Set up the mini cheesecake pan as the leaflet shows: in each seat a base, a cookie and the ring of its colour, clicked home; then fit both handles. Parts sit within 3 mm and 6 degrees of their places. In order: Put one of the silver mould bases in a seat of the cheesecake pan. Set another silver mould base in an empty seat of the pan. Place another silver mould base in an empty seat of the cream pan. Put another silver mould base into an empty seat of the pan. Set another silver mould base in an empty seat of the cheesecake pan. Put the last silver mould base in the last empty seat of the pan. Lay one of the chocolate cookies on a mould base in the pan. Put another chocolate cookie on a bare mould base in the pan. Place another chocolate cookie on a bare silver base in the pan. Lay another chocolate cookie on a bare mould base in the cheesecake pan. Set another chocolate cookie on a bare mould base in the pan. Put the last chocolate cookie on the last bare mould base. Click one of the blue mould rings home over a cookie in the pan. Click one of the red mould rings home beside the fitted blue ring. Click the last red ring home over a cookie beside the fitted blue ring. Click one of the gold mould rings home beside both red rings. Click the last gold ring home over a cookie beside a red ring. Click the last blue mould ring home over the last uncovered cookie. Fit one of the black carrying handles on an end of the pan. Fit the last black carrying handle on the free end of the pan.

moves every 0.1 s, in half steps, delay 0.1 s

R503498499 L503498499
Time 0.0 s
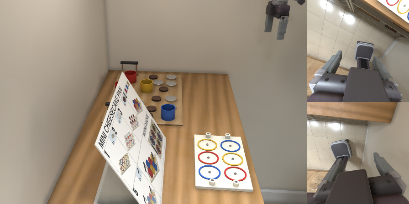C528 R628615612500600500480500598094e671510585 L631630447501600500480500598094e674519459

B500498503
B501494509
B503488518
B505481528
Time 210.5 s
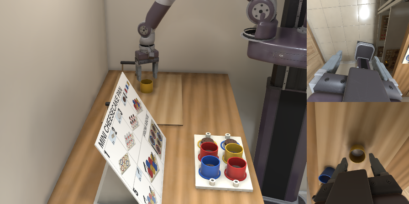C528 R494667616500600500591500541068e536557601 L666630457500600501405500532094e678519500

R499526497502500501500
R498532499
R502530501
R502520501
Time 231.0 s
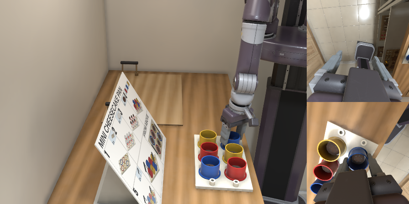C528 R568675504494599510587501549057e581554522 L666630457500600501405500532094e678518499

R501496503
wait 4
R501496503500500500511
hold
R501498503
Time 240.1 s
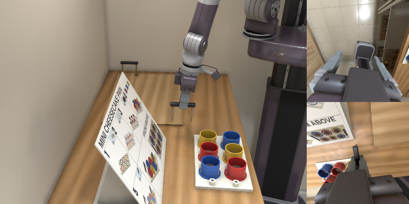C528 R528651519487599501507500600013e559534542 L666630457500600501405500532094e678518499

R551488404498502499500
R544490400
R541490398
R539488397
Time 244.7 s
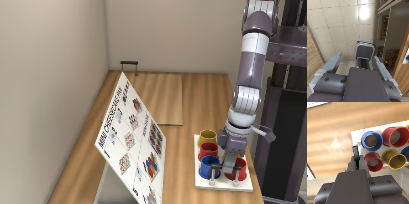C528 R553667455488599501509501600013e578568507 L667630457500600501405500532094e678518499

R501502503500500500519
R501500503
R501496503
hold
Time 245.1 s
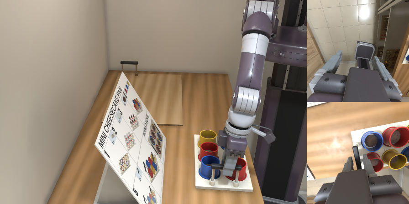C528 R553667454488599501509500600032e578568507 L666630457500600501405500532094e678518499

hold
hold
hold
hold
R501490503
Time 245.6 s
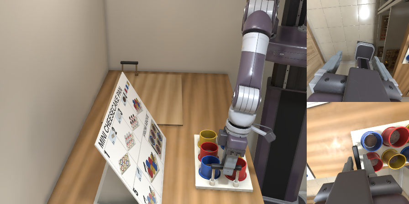C528 R553667455488599501509500600032e578567507 L666630457500600501405500532094e678518499

R501478503
R502458501
R499440504501500498500
R495418518501500496500
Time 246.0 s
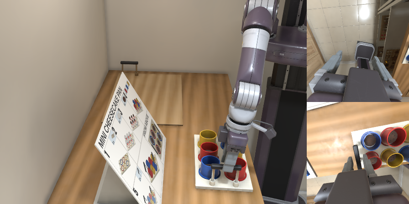C528 R553662455488599500509501600032e579564507 L666630457500600501405500532094e678518499

R489410536501500496500
R477428564501500496500
R467458591501500496500
R460484605502500494500
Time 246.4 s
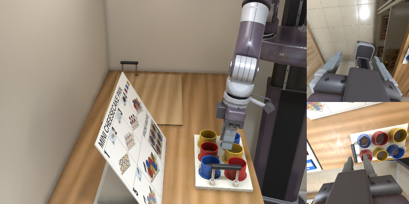C528 R551646462490600500508501600032e577548514 L666630457500600501405500532094e678518499

R459498607
R459504610502500497500
R459504610502500497500
R460504608
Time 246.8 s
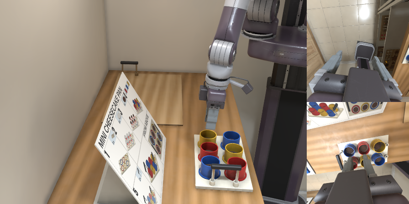C528 R542645483493600500508501600032e571537525 L666630457500600501405500532094e678518499

R460506608501500498500
R459506610501500498500
R459504610
R459504610501502498500
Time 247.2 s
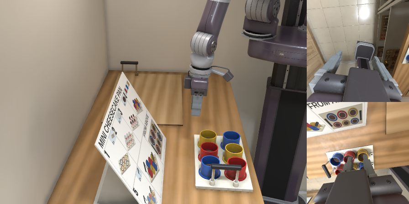C528 R534646506495600500508501600032e564533537 L666630457500600501405500532094e678518499

R460506608
R460506608502500501500
R460504608
R459504610
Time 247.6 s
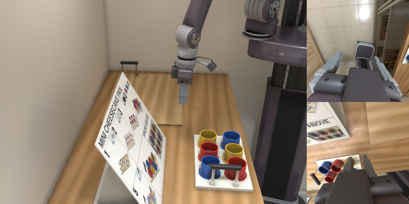C528 R525648528496600499508501600032e557531549 L666630457500600501405500532094e678518499

R458504608503500502500
R459506607502500504500
R459506607502500504500
R458504608502500504500
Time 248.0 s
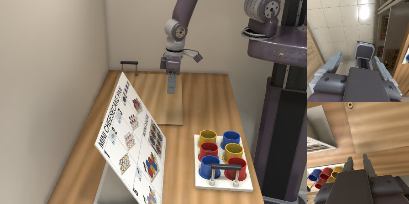C528 R516649550495600499508501600032e551531562 L666630457500600501405500532094e678518499

R458504608503500507500
R458504608503500507500
R458504608503500507500
R458504608503500507500
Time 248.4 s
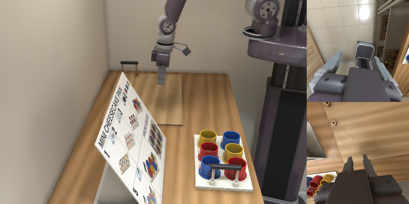C528 R507650573492600500508501600032e546532575 L666630457500600501405500532094e678518499

R458506608503502507500
R456504610502502508500
R458504608503500509500
R456504610503500509500
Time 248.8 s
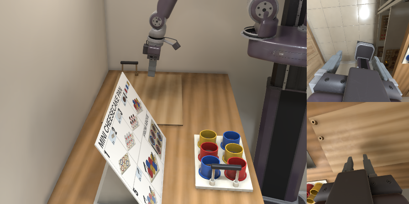C528 R498651595488599500508501600032e543536589 L666630457500600501405500532094e678518499

R458504608503500509500
R458504608502500511500
R458504608502500511500
R458504608502500511500
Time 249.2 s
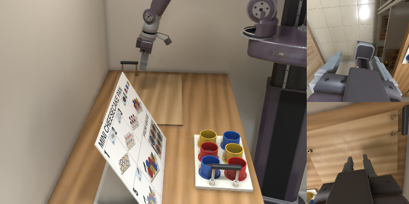C528 R489653618482598501508501600032e541543601 L666630457500600501405500532094e678518499

R458504608502500511500
R456504610502502511500
R456506607502502511500
R460508598502500511500
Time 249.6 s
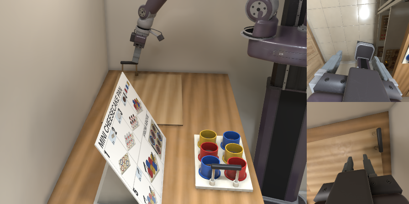C528 R479654640475597501508501600032e540553614 L666630457500600501405500532094e678518499

R466512585502500511500
R475516563503500509500
R486520539503500507500
R495514518
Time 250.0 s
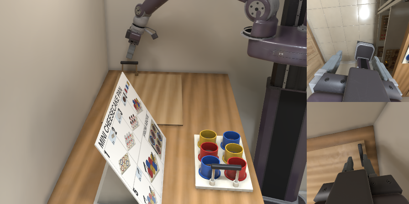C528 R472656658469595502508500600032e539566622 L666630457500600501405500532094e678518499

R499508504
hold
hold
hold
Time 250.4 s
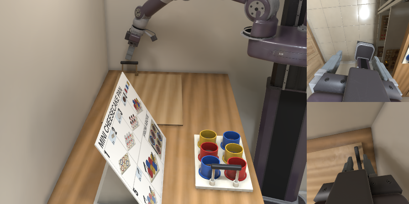C528 R471659660468595503508500600032e539570624 L666630457500600501405500532094e678518499

R502498501
R502500501
R503512499500498500500
R504524498
R504530498499498502500
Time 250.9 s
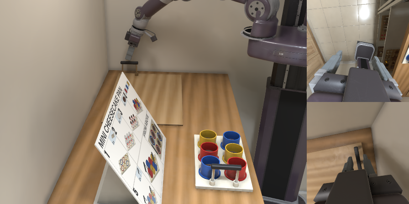C528 R471660660468595503507500600032e538571624 L666630457500600501405500532094e678518499

R503526499
R503520499
R503514499
hold
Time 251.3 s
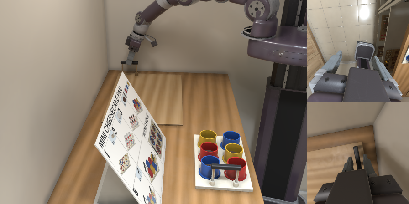C528 R471666660467594502506500600032e538576624 L666630457500600501405500532094e678518499

R502502501
hold
hold
hold
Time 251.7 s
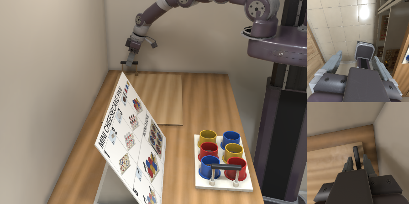C528 R471667660467594502506500600032e538577624 L666630457500600501405500532094e678518499

hold
R502498497
R503498495
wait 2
R503496499
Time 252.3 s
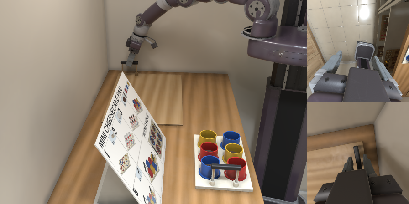C528 R471667660467594502506500600032e538577624 L666630457500600501405500532094e678518499

hold
R503498499500500500477
hold
hold
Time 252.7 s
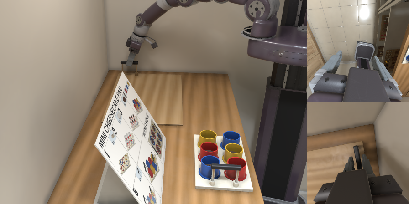C528 R472667660467594502506500600014e538576624 L666630457500600501405500532094e678518499

hold
hold
R502496501500500500495
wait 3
R501490498
R501480498
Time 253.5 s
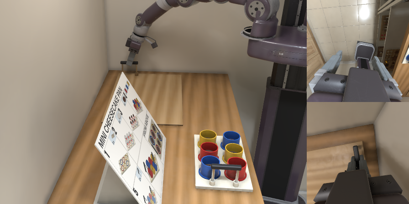C528 R471667660467595502506500600013e538576624 L666630457500600501405500532094e678518499

R503470499
R505466496500498500500
R513476480500488500500
R524488460500478500500
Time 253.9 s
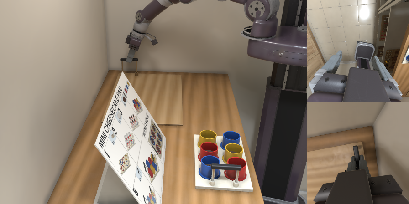C528 R472662660467594502506500600013e539572624 L666630457500600501405500532094e678518499

R532496447500468500500
R538496439498464499500
R540498435498462499500
R540498435498462499500
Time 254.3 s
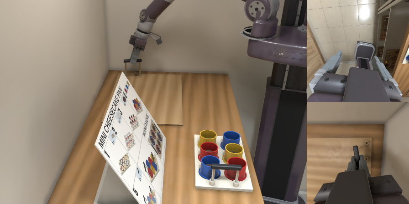C528 R477661650467594496485499599013e541563621 L666630457500600501405500532094e678518499

R539498437498462499500
R540496435498460499500
R540496435500460500500
R542498436500462500500
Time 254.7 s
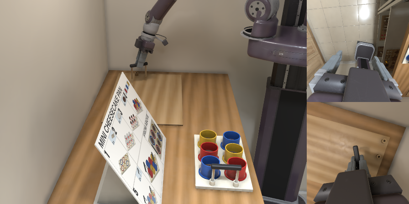C528 R485661636470594486458500591013e543557617 L666630457500600501405500532094e678518499

R542498436498462499500
R540498435498460499500
R540498435498460499500
R541498438498462499500
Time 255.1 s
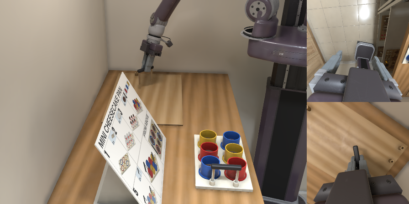C528 R493661622475594479434499575013e545553612 L666630457500600501405500532094e678518499

R541496438498462499500
R541496438500462500500
R541496438500462500500
R541498438498462499500
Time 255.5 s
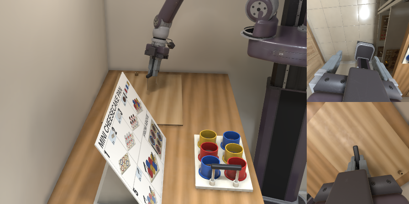C528 R501661609482595473416499554013e547550607 L666630457500600501405500532094e678518499

R541498438498462499500
R542496439500462500500
R542496439500462500500
R542498439498462499500
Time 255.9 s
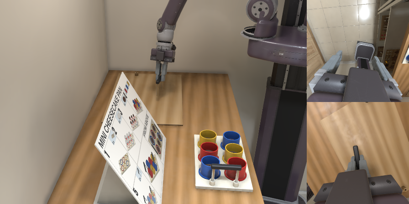C528 R509661596490595469404499529013e548547600 L666630457501600501405500532094e677518499

R541498441498460499500
R541496441498462499500
R541496441498462499500
R543496442500462500500
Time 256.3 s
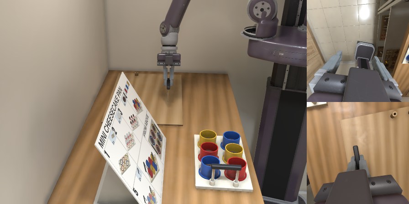C528 R517661583500595468400500500013e549545593 L666630457501600501405500532094e677518499

R540496443500462500500
R541498441498462499500
R543498442498462499500
R542496444497462501500
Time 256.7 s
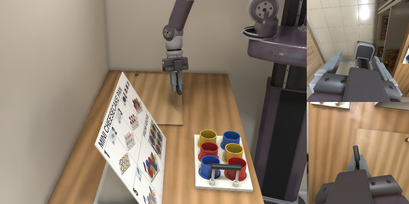C528 R526661570509595469404500472013e550544584 L666630457500600501405500532094e677518499

R539496444497462501500
R540496443498462499500
R540496443498462499500
R540496443498462499500
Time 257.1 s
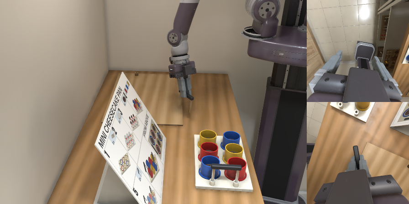C528 R534661557517595473415500447013e552543575 L666630457500600501405500532094e677518499

R540498443498462499500
R539498444497464501500
R539496444497462501500
R539496444498462499500
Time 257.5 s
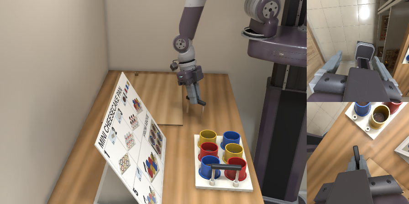C528 R542661545524595479434500425013e555543565 L666630457501600501405500532094e677518499

R539496444500462500500
R537496443498464499500
R537496443498464499500
R536498445498464499500
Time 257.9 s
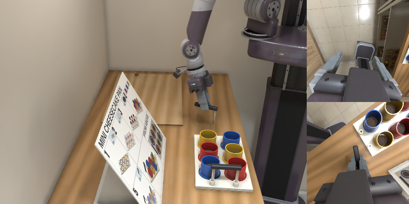C528 R550660532530595487457501410013e558543554 L666630457500600501405500532094e677518499

R534498448497464501500
R530498455497470501500
R519496472498482499500
hold
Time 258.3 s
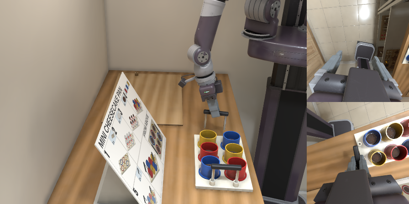C528 R557660521532595494482500402013e563544545 L666630457500600501405500532094e677518499

hold
hold
hold
hold
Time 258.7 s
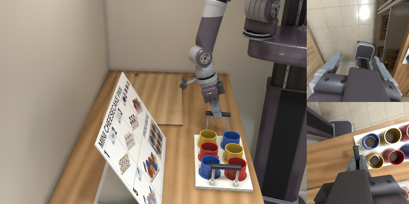C528 R558660520533594495484500401013e563544544 L666630457500600501405500532094e678518499

hold
R501498503
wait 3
R508498491500492500500
R512500482500488500500
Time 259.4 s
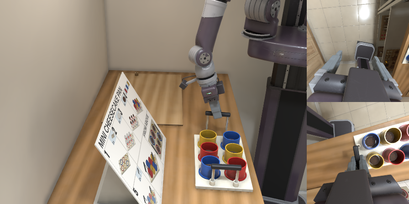C528 R558660520533594495484500401013e563544544 L666630457500600501405500532094e678518499

R509504487500490500500
R505508496
hold
R501500503
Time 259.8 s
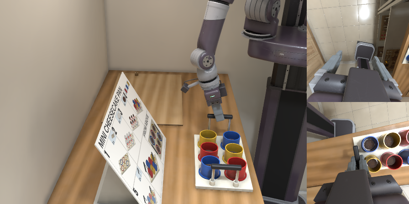C528 R559661517533594497491500400013e563546541 L666630457500600501405500532094e678518499

hold
hold
hold
hold
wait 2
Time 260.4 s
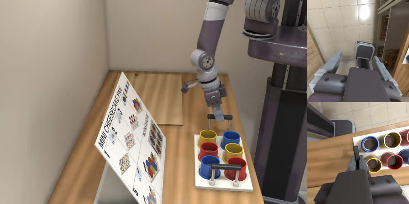C528 R559662517533594497491500400013e563546541 L666630457500600501405500532094e678518499

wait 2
R501500503
R499504504
R499506504
R501508503
R502510501
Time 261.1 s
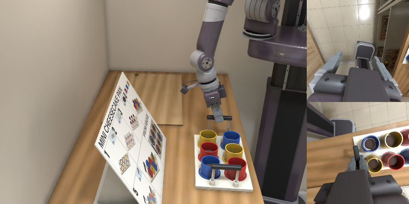C528 R559663518533594497491500400013e563547541 L666630457500600501405500532094e678518499

R502510501499500502500
R502510501
R502510501
R501510503
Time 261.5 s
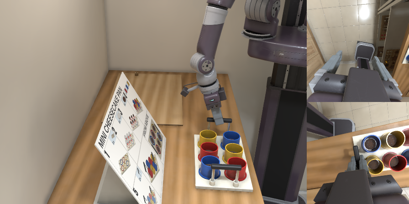C528 R559666518533594497491500400013e562549541 L666630457500600501405500532094e678518499

R501510503
hold
R502498501
hold
